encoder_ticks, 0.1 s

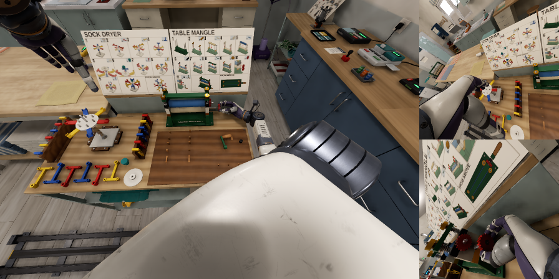R joints 4 22 35 61 106 -58 -3, 538 -475 94, 59 81 0, 79 -58 -17, 34, tips 15 22 124, 24 72 125, 6 71 125, -10 43 56, -22 42 51. L joints 105 18 -78 94 70 -96 73, 563 -6 477, 0 0 -100, -100 0 0, 96, tips 15 12 123, 21 -106 124, 4 -106 125, -13 -107 122, -28 -104 102. Torso joints 820. Base. Head -39 57. Camera 104 -44 692, 42 -34 -84, -63 -78 0
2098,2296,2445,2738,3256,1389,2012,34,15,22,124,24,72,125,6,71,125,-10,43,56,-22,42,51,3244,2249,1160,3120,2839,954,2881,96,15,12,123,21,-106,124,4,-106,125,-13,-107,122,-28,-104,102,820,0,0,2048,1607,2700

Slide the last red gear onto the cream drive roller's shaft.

2098,2294,2443,2740,3254,1392,2013,20,17,35,122,23,65,124,6,66,123,-10,44,55,-21,42,51,3244,2250,1160,3120,2839,954,2881,96,15,12,123,21,-106,124,4,-106,125,-13,-107,122,-28,-104,102,820,0,0,2048,1606,2699
